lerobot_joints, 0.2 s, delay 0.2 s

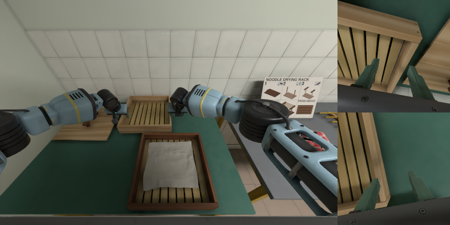R joints 101 6 -102 55 -108 62 -124, 667 -51 919, 41 0 -91, 1 -100 0, 56. L joints 99 38 -98 72 71 -59 -137, 657 289 915, 40 2 -91, -3 100 1, 56. Torso joints 477. Base. Head 0 42. Camera 143 -1 1406, 75 0 -67, 0 -100 0
{"right_j1.pos": 100.8, "right_j2.pos": 6.0, "right_j3.pos": -101.8, "right_j4.pos": 55.0, "right_j5.pos": -108.2, "right_j6.pos": 61.7, "right_j7.pos": -123.8, "right_grip.pos": 51, "left_j1.pos": 99.1, "left_j2.pos": 37.5, "left_j3.pos": -97.7, "left_j4.pos": 71.8, "left_j5.pos": 71.1, "left_j6.pos": -58.6, "left_j7.pos": -136.8, "left_grip.pos": 51, "t1.pos": 477.5, "forward.pos": 0.0, "left.pos": 0.0, "turn_left.pos": 0.0, "pan.pos": 0.0, "tilt.pos": 42.0}

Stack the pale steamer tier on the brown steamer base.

{"right_j1.pos": 100.9, "right_j2.pos": 6.4, "right_j3.pos": -101.8, "right_j4.pos": 55.9, "right_j5.pos": -108.4, "right_j6.pos": 61.9, "right_j7.pos": -123.2, "right_grip.pos": 51, "left_j1.pos": 99.2, "left_j2.pos": 37.9, "left_j3.pos": -97.7, "left_j4.pos": 72.5, "left_j5.pos": 70.9, "left_j6.pos": -58.7, "left_j7.pos": -136.4, "left_grip.pos": 51, "t1.pos": 477.4, "forward.pos": 91.1, "left.pos": 25.6, "turn_left.pos": 0.2, "pan.pos": 0.0, "tilt.pos": 42.0}
